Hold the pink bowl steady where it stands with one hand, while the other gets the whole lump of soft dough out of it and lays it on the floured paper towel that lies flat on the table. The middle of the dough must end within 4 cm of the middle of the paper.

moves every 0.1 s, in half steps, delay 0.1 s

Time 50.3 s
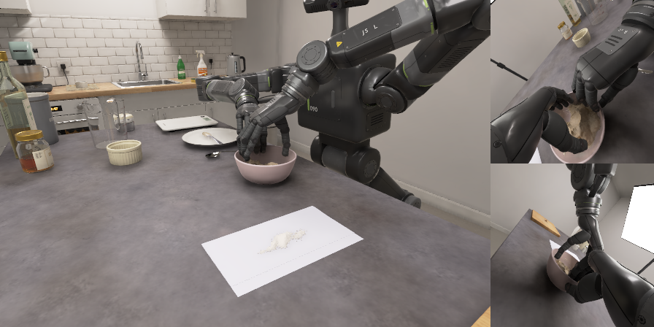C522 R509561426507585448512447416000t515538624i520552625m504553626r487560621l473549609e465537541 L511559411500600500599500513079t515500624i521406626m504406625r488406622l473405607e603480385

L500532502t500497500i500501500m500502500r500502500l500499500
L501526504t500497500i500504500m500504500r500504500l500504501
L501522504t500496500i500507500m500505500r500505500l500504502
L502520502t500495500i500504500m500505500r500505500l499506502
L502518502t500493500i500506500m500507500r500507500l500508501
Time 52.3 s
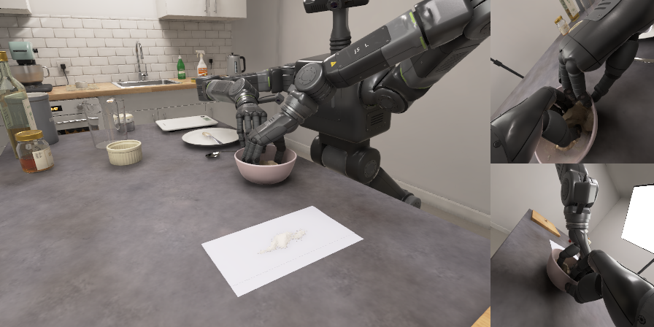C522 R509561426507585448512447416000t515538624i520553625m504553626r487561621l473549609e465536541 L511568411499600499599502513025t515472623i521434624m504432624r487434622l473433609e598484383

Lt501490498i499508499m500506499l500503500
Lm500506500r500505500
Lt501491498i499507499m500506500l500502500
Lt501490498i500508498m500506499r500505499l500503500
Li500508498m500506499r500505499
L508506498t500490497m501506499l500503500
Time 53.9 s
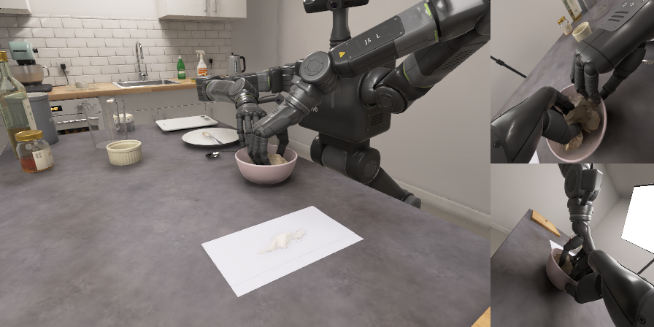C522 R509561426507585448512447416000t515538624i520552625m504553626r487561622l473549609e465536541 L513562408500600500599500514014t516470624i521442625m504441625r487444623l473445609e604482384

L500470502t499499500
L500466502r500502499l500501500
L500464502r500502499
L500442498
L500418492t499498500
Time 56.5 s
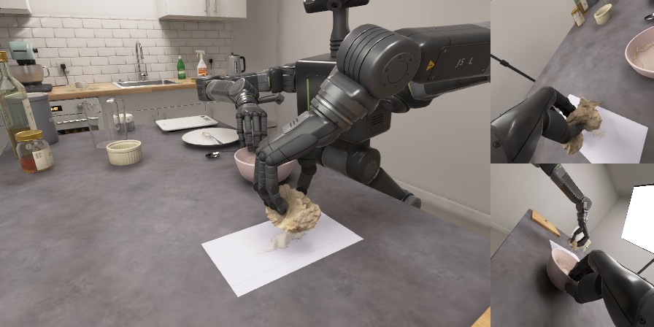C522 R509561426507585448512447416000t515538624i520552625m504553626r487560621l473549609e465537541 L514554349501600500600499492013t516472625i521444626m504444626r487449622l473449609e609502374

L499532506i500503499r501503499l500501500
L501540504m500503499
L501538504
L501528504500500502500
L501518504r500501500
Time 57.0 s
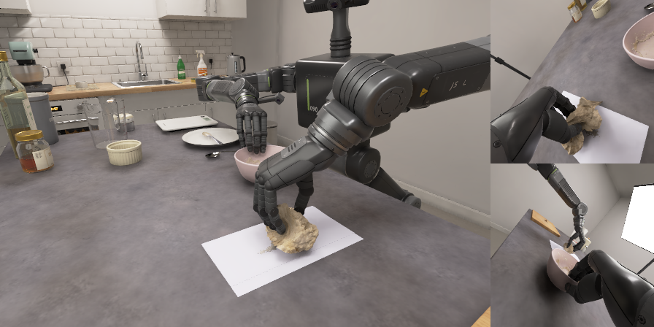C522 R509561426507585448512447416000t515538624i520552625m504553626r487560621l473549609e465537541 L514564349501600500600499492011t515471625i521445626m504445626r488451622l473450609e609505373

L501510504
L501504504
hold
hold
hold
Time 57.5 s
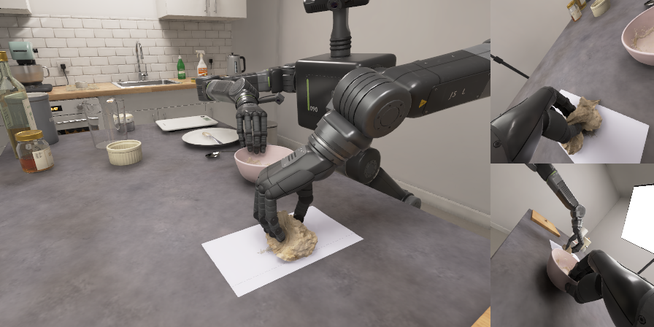C522 R509561426507585448512447416000t515538624i520552625m504553626r487560621l473549609e465537541 L514567349500600500600500493011t515471625i521445626m504446626r487450622l473450609e609507372

hold
hold
Rt501513496i500492497m500495498
Rt500506498i500497499m500498499 Lt499501500i500495501m500494501r499494501l497493502
Rt500499500i500501500m500501500r500501500 Lt499515501i500478502m499482502r498474502l495477503
Rl500501500 Lt500526500i500469501m500465500r500465501l498465500
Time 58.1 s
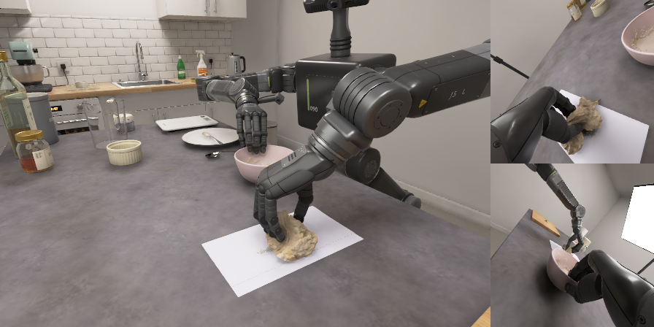C522 R509561426507585448512447416000t515538624i521553626m504553626r487560621l473549609e465537541 L514567349500600501600500493012t515471625i521444626m504444626r487449623l472448610e609507372

Rt500498500i500502500m500502500r500502500l500503500 Lt500525499i500470498m500472499r500468498l501470497
Rt500498500i500502500m500502500r500503500l500504500 Lr502482498l502483496
Rt500496500i500505500m500505500r500505500l500505500 Lm500492498r501490498l503491497
Rt500490500i500511499m500511499r500510500l499514500 Lm500496499l502493497
Rt500485500i500516500m500513499r500511500l500521500 Ll501494498
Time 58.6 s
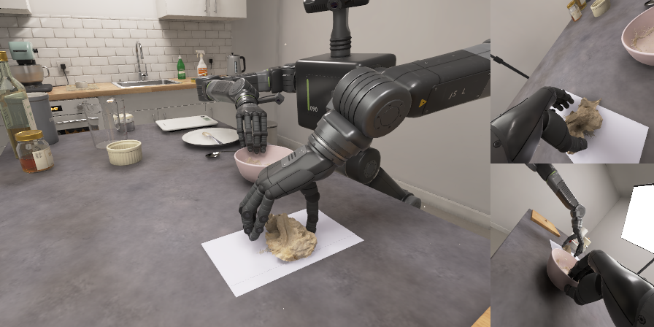C522 R509561426507585448512447416007t515534624i520556626m504557626r487564621l473553609e465537541 L514567349500600500600500493076t515499624i521407625m504409626r487408622l472411609e609507372

Rt500486500i500515500m500514499r500512500l500516501
Rt500492500m500510500r500507500l500511500
Rr500502500l500506499
Rr500498500l500504499
hold
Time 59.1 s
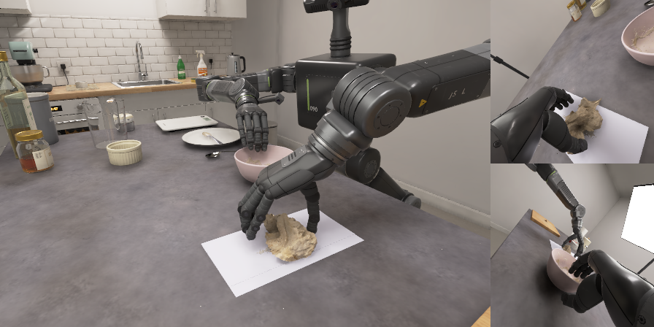C522 R509561426507585448512447416041t515518624i521574625m504575625r487578622l472576609e465537541 L514567349500600500600500493078t515500624i522407625m504407625r487406622l473406607e609506372

hold
hold
hold
R501496504 L500496502
R499494504
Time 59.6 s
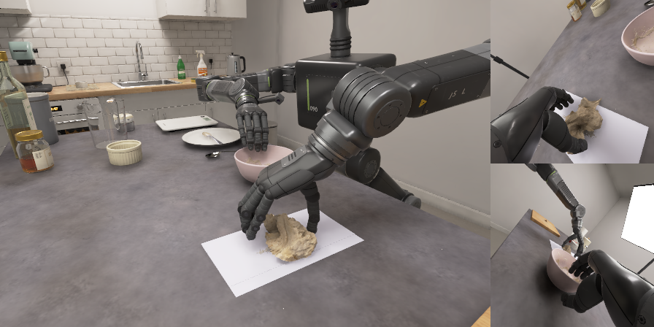C522 R509561426507585448512447416042t515518624i521575625m504575625r487576622l472577609e465537541 L514567349500600500600500493078t515500624i522407625m504407625r487406622l473406607e609506372

R499492506
R500490508 L501494504
R500486510 L501490504
R501482512 L500484502
R500472518 L500472502
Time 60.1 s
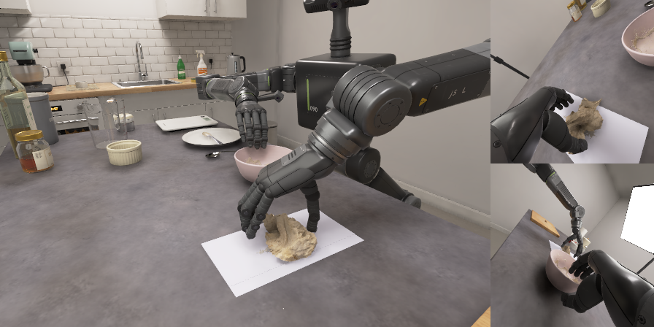C522 R509559427507585447512447416042t515518624i521575625m504575625r487576622l472577609e464535542 L514566349500600500600500493078t515500624i522407625m504407625r487406622l473406607e609506372

R498460525 L501460504
R497448531e498452529 L505444503
R498440535e501446531 L509432502
R496436536e502446536 L515420503
R496436536e506448536 L523418501
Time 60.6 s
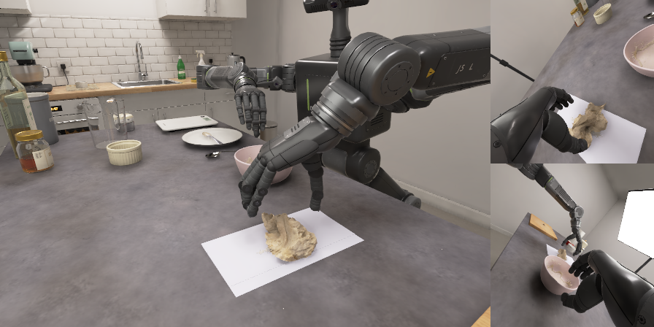C522 R508548433507585447512447416042t515518624i521575625m504575625r487576622l472577609e464525549 L515554349500600500600500493078t515500624i521407625m504407625r487406622l473406607e610503374

R497440531e508452533 L529424500
R498446527e508460527 L533434501
R498462519e506472519 L527454500
R499474513 L518470500
R500486508 L509484502
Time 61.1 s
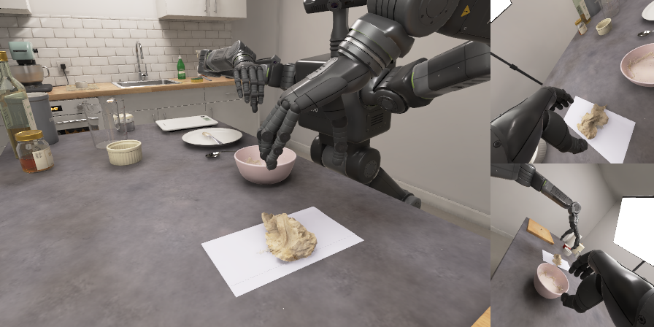C522 R507534441507585447512447416042t515518624i521575625m504575625r487576622l472577609e466514557 L522537349500600500600500493078t515500624i521407625m504407625r487406622l473406607e615499375

hold
hold
hold
hold
hold
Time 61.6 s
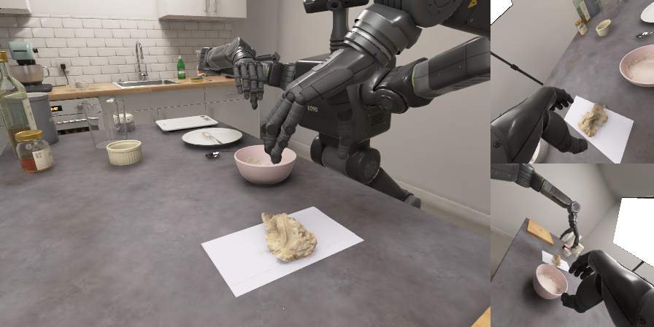C522 R507532441507585448512447416042t515518624i521575625m504575625r487576622l472577609e466513557 L523535349500600500600500493078t515500624i521407625m504407625r487406622l473406607e616499376

hold
R500498502
hold
hold
hold
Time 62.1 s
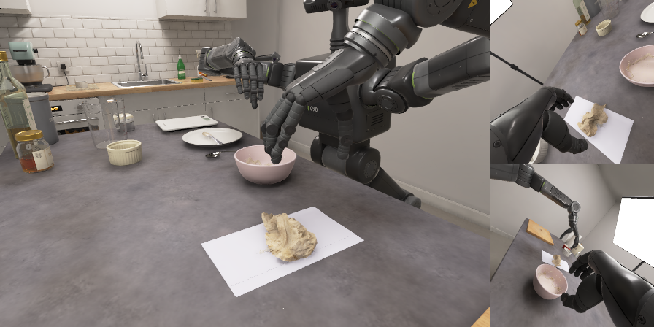C522 R507532441507585448512447416042t515518624i521575625m504575625r487576622l472577609e466513557 L523535349500600500600500493078t515500624i521407625m504407625r487406622l473406607e616499376

hold
hold
hold
hold
hold
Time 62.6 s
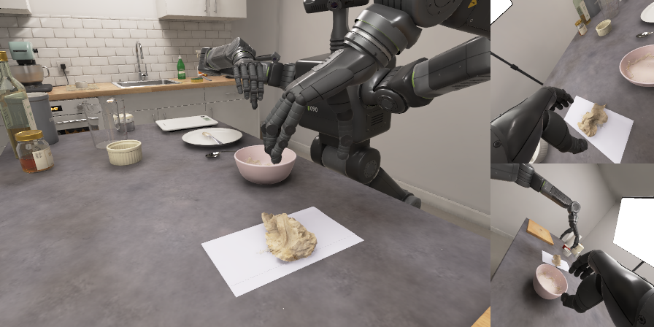C522 R507532441507585448512447416042t515518624i521575625m504575625r487576622l472577609e466513557 L523535349500600500600500493078t515500624i521407625m504407625r487406622l473406607e616499376

hold
hold
hold
hold
hold
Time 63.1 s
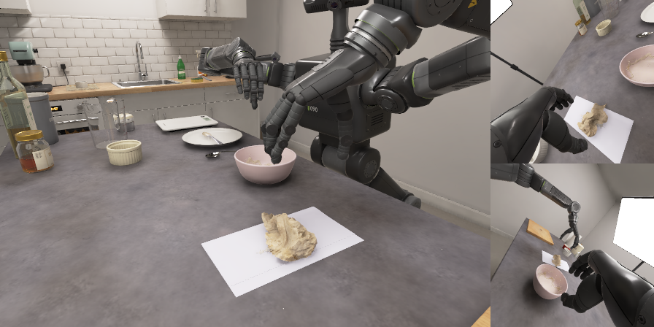C522 R507532441507585448512447416042t515518624i521575625m504575625r487576622l472577609e466513557 L523535349500600500600500493078t515500624i521407625m504407625r487406622l473406607e616499376

hold
hold
hold
hold
hold
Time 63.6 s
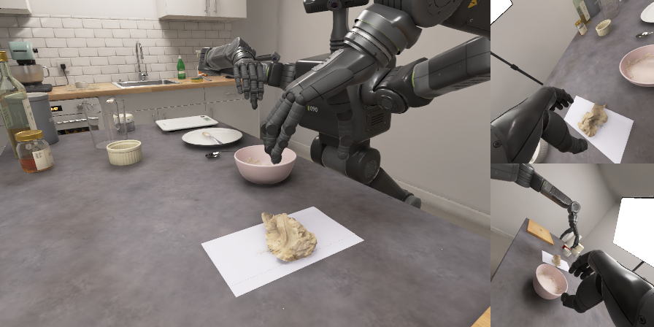C522 R507532441507585448512447416042t515518624i521575625m504575625r487576622l472577609e466513557 L523535349500600500600500493078t515500624i521407625m504407625r487406622l473406607e616499376

hold
hold
hold
hold
hold
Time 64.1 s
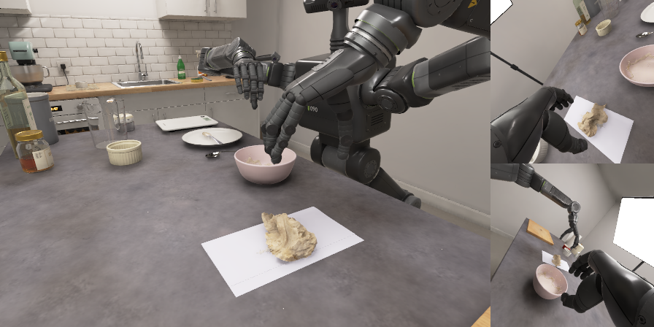C522 R507532441507585448512447416042t515518624i521575625m504575625r487576622l472577609e466513557 L523535349500600500600500493078t515500624i521407625m504407625r487406622l473406607e616499376

hold
hold
hold
hold
hold
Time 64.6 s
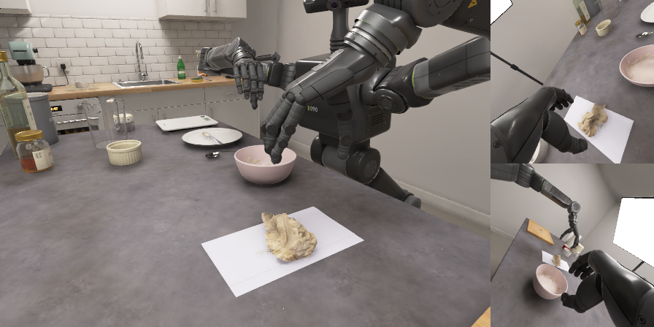C522 R507532441507585448512447416042t515518624i521575625m504575625r487576622l472577609e466513557 L523535349500600500600500493078t515500624i521407625m504407625r487406622l473406607e616499376

hold
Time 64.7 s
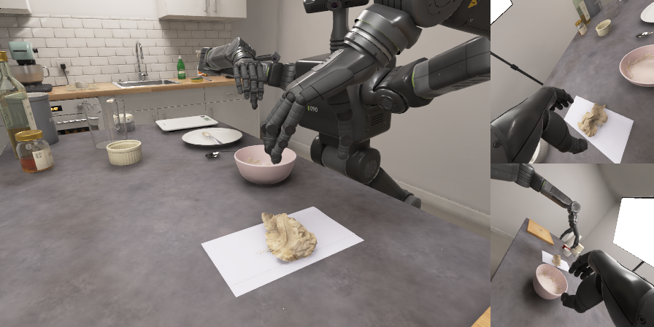C522 R507532441507585448512447416042t515518624i521575625m504575625r487576622l472577609e466513557 L523535349500600500600500493078t515500624i521407625m504407625r487406622l473406607e616499376

hold
hold
hold
hold
hold
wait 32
done
